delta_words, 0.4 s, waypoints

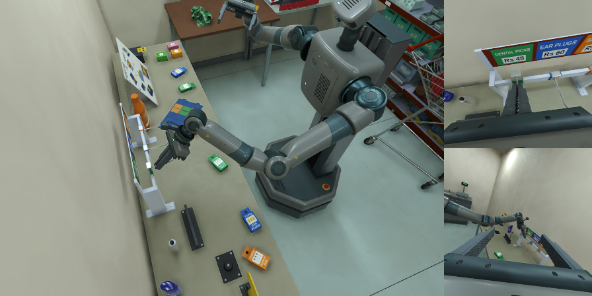R 53 618 1105, -25 7 -97, -95 -22 23, 128. L -254 869 535, -62 75 -23, -34 0 94, 3. Base. Camera 1093, 0 81 58, 100 0 0

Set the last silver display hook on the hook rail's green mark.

R right 0 tipaway 0 L left 1 down 5 near 1 tipaway 0 close 3 B500500500
